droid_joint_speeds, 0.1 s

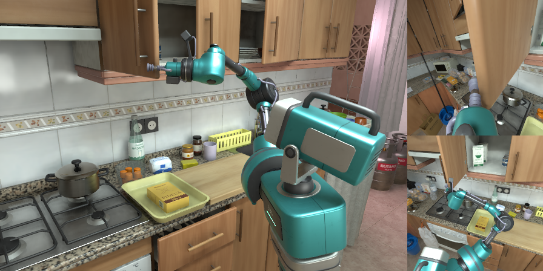R joints 22 132 37 102 -102 53 53, 374 -271 596, 98 -19 3, -20 -98 8, 40. Torso joints 487. Camera 321 641 679, -11 -95 -30, -99 12 1

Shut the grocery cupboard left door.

[0.24, -0.19, -0.11, 0.14, -0.10, 0.11, -0.06, 0.00, 0.000]
